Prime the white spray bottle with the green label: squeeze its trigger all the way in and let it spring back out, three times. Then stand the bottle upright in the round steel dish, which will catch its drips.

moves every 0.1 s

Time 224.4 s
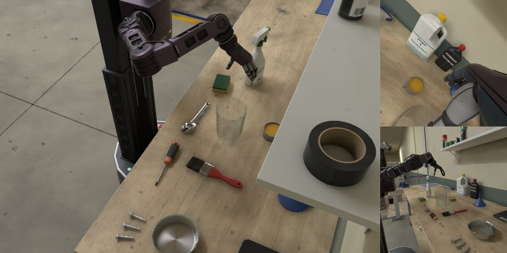C548 R547725517500600500590500456081t513490603i518589604m503590605r489590602l476588586e467695496

R500499502
R501500502
R504501502501501498500
R511503503503502496500
R519505505505502493500e507501502
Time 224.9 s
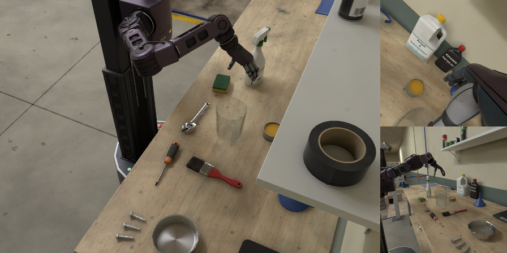C548 R549726517503600502589499455081t513490603i518589604m503590605r489590602l476588586e467696496

R527509507508503491500e509500503
R534511509510504488500e511502503
R539513510513504486500e515504504
R543514512515504484500e517505505
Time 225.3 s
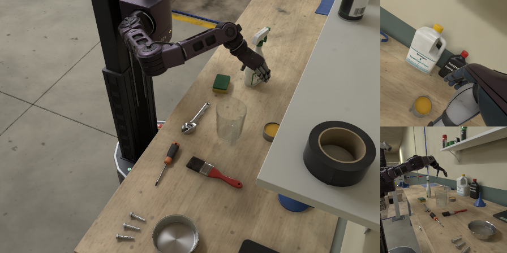C548 R562730520517597515586492450081t513490603i518589604m503590605r489590602l476588586e472696498

R545514514516503483500e519506506
R546514516518502482500e520507507
R546513519519499481500e521508508
R543511521519496481500e523508510
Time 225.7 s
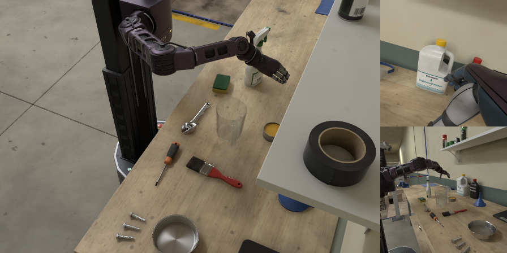C548 R582735527539584537583485446081t513490603i518589604m503590605r489590602l476588586e481699501

R539508524519493481500e523509511
R533504528519489482500e523510512
R526501531518485483500e523511513
R519499534517481485500e525512515
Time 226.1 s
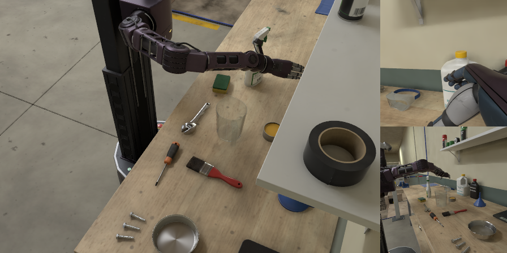C548 R596736538550560562585478453081t513490603i518589604m503590605r489590602l476588586e491702506

R511500538515477489500e524513516
R503500538514475491500e523512517
R494505538512474496500e521512517
R487507535510473500500e519511517
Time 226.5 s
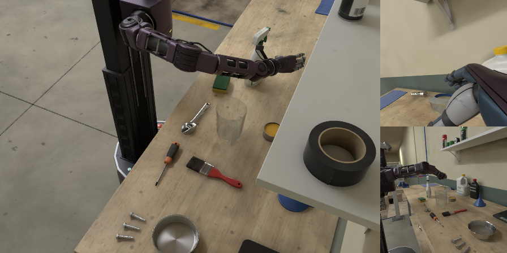C548 R598737553530540587594474479081t513490603i518589604m503590605r489590602l476588586e500706513

R482508532508473503500
R479510528506475505500
R478510524504477506500
R478509519502479506500
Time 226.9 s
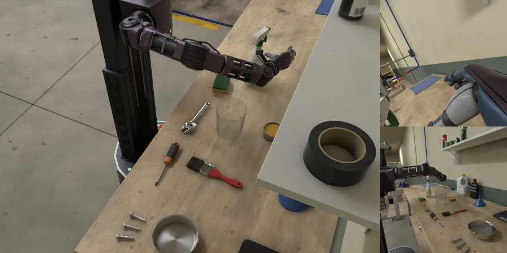C548 R589741565495532595597481512081t513490603i518589604m503590605r489590602l476588586e507710520

R480508514501482507500
R483507511501486506500
R487504508501490505500
R492503505500494503500
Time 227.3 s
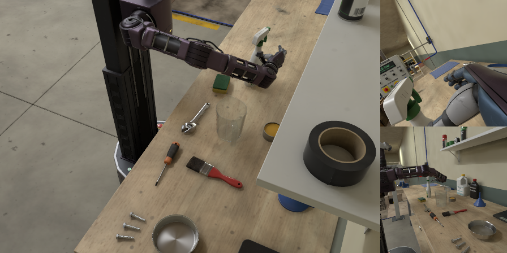C548 R581743569473529592594489531081t513490603i518589604m503590605r489590602l476588586e510712523

R496501503500497502500
hold
hold
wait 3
R499499503
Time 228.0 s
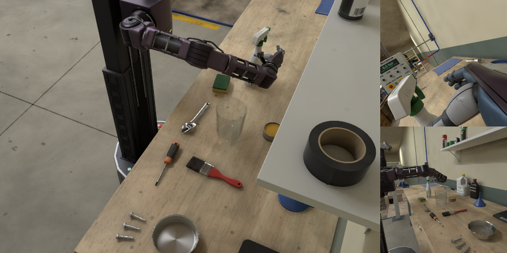C548 R580744569470529591594490534081t513490603i518589604m503590605r489590602l476588586e510712524

hold
hold
hold
R500503511
R501507520499501499500
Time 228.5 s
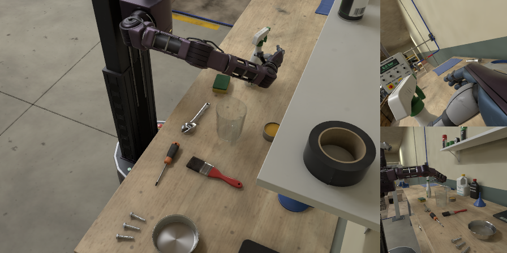C548 R580744571470529591594490534081t513490603i518589604m503590605r489590602l476588586e510712524

R500510528
R498510531
R496508531
R495506527
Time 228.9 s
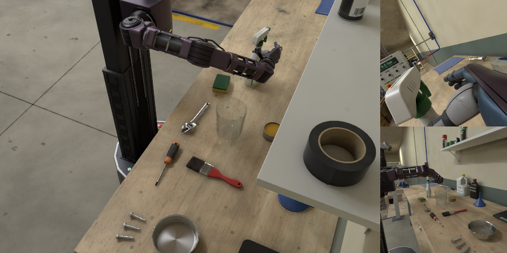C548 R580748582471530591594490533081t513490603i518589604m503590605r489590602l476588586e511712526

R494504523
R495503519
R496502515
R497502512
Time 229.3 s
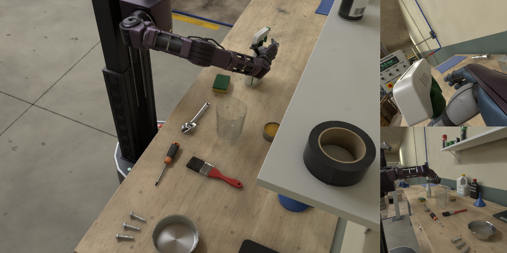C548 R578750590471530591594490533081t513490603i518589604m503590605r489590602l476588586e512712527

hold
R499501503
hold
hold
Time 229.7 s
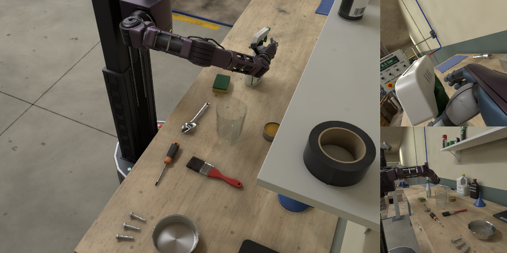C548 R578750591471530591594490533081t513489603i518589604m503590605r489590602l476588586e512712527

hold
Rt502510502m500489501r500493501
Rt502510501m500486501r499486503
Rt501506501m499487501r497486502
Rt499497499m499486499r497486501
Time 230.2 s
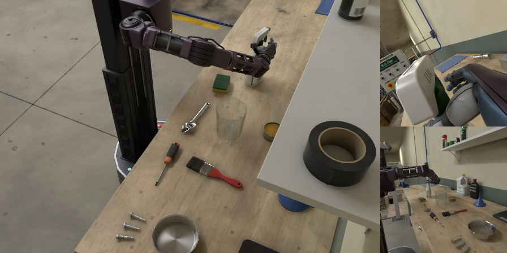C548 R578750591471530591594490533073t514497604i518589604m503576606r488577604l476588586e512712527

Rt499495500m500487499r499486500
Rt501505500m501487498r500486499
Rm501487497r501487498
Rt502510500m501487496r501487497
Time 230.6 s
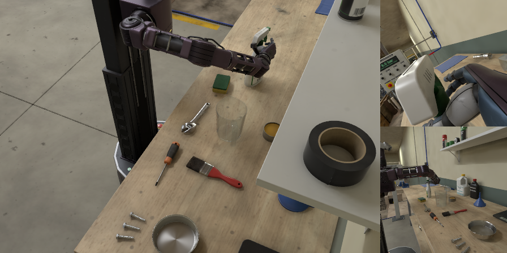C548 R578750591471530591594490533063t515499604i518589604m504559604r488560603l476588586e512712527

Rt501509499m500488496r501487497
Rt501508499m500488495r501488496
Rt500504500m500489494r502488495
Rt498498501m501489493r502489494
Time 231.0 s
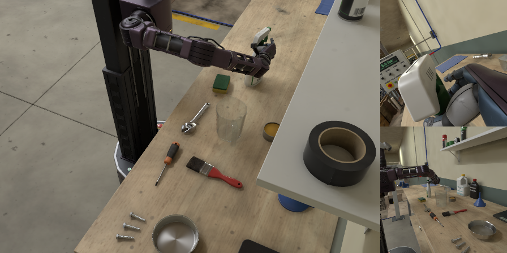C548 R578750591471530591594490533049t515505604i518589604m504545597r490545598l476588586e512712527

Rt497493501m501490493r502489494
Rt497494501m500491492r501490493
Rt497496501m500491492r501492493
Rt497498500m501492491r501493493
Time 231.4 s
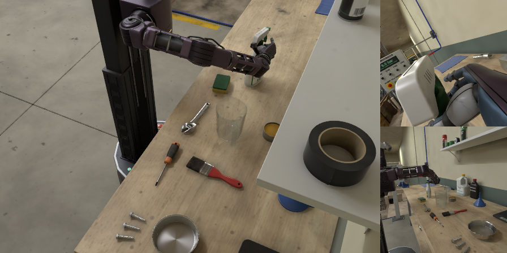C548 R578750591471530591594490533054t513496605i518589604m504536590r491536592l476588586e512712527

Rt497502500m499492491r501491492
Rt498508501m499492491r502492492
Rm499493491r502492492
Rm499493491r502492491
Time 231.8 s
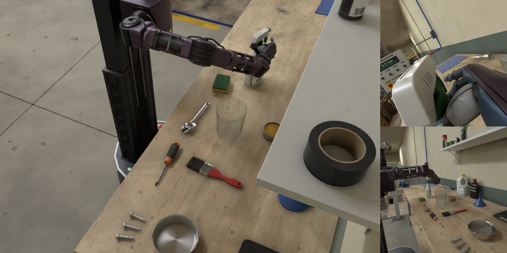C548 R578750591471530591594489533057t512492603i518589604m504533587r492533588l476588586e512712527

R499499501r501492491
R499493501500502500500
R499486500500503500500
R499481500500506500500
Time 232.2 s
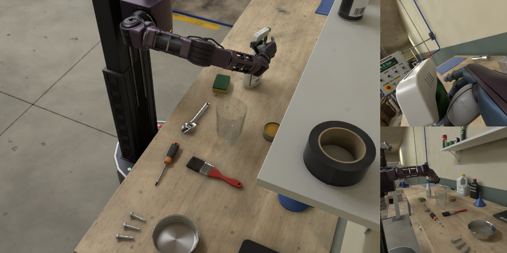C548 R578748591473529592594489531057t509492603i518589604m504532586r492531587l476588586e511711526

R499480500499510501500t502509502r500500501
R499485499499513501500t503510502r500502503
R500490498499515501500r500503505
R500494498499516500500t504508502r499503504
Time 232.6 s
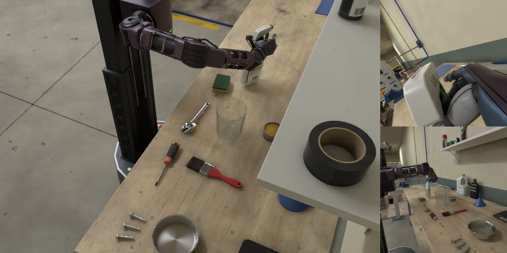C548 R579743591489529595598489515055t507494603i518589604m504533587r492532589l476588586e506708519

R500496498499515501500t506506502m499493491r499502501
R499497499499513501500r500499498
R499497500500512501500
R499498501500510500500
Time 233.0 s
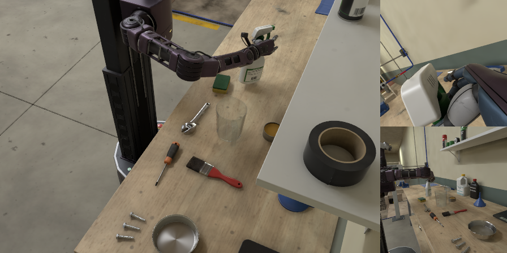C548 R580742589509529595599490494056t508493603i518589604m504533587r492532588l476588586e501715512

R499500501499509500500
R499501501499506501500
R499503500500504501500
R499501501500502501500
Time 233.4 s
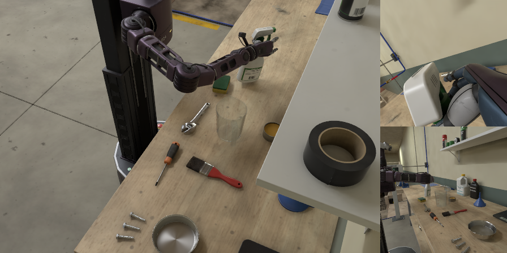C548 R580744589517529594598489486056t509493603i518589604m504533586r492532588l476588586e498726510

hold
hold
R498498502
hold
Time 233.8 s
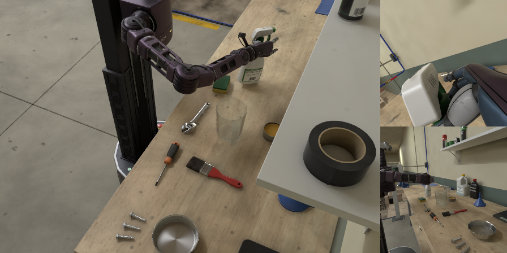C548 R580744589517529594598489485056t509493603i518589604m504533586r492532588l476588586e497728510

R499498503500500500500
R500498504501500498500
R501497505502500496500
R502496506503500494500
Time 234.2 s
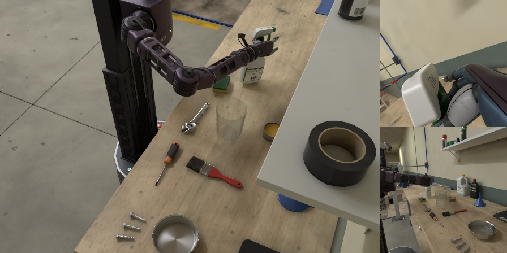C548 R581744590518527595598486485056t509493603i518589604m504533586r492532588l476588586e497731511

R502496506503500494500
R501497505503501495500
hold
R499498502500500499500
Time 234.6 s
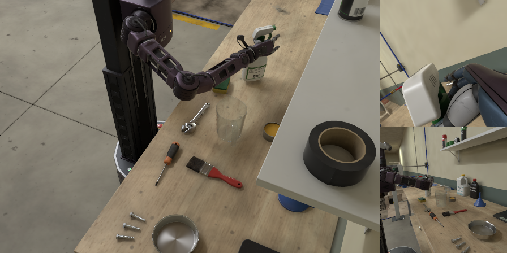C548 R582743591521521596596479484056t510492603i518589604m504533586r492532588l476588586e497739513

hold
hold
R498500499499500499500
R497502497499500497500
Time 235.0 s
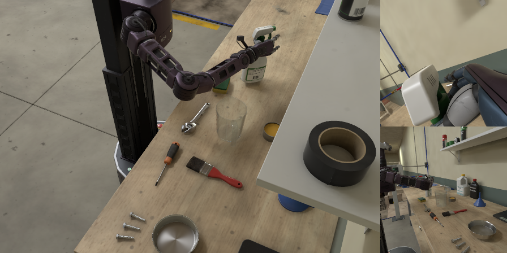C548 R581743591521521595596477484056t510492603i518589604m504533586r492532588l476588586e497739513

R496505497499500497500
R497507498499500498500
R498507500
R499506501
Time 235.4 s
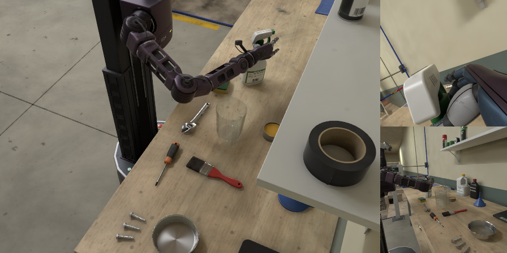C548 R581746589522521595595474484056t510492603i518589604m504533586r492532588l476588586e495742513

hold
hold
hold
hold
hold
